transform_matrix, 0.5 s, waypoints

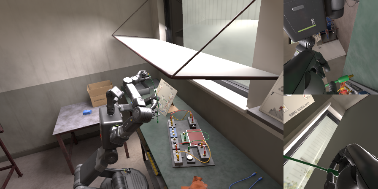R 426 -24 552, 99 -14 0, 14 99 0, 1, tips 17 35 106, 19 56 108, 7 46 62, -10 44 56, -22 42 51. L 438 14 134, 16 -87 -47, 98 18 0, 14, tips 17 -27 106, 17 -67 108, 6 -43 74, -10 -40 67, -21 -39 60. Base. Camera 39 -1288 1025, 20 88 -42, 95 -28 -13
right matrix: 0.002 0.137 0.991 0.426 0.001 0.991 -0.137 -0.024 -1.000 0.001 0.002 0.552; gripper: 0.001; thumb: 0.017 0.035 0.106; index: 0.019 0.056 0.108; middle: 0.007 0.046 0.062; ring: -0.010 0.044 0.056; little: -0.022 0.042 0.051
left matrix: -0.082 0.983 0.162 0.438 0.460 0.182 -0.869 0.014 -0.884 0.003 -0.467 0.134; gripper: 0.014; thumb: 0.017 -0.027 0.106; index: 0.017 -0.067 0.108; middle: 0.006 -0.043 0.074; ring: -0.010 -0.040 0.067; little: -0.021 -0.039 0.060
base: 0.000 0.000 0.000

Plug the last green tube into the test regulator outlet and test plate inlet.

right gripper: 0.000; thumb: 0.018 0.044 0.102; index: 0.021 0.048 0.103; ring: -0.011 0.043 0.055; little: -0.021 0.042 0.051
left thumb: 0.017 -0.026 0.107; middle: 0.006 -0.043 0.075; ring: -0.011 -0.040 0.067; little: -0.021 -0.039 0.059
